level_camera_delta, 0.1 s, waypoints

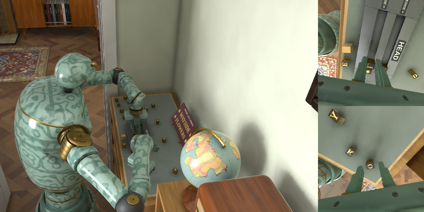R -23 1041 906, 0 100 0, 86 0 -51, 35. L -66 1023 1213, 0 100 0, 98 0 21, 19. Base. Camera 1941, 3 58 82, 100 -5 0

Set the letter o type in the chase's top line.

R498515499 L501512500500499500489 B500499500
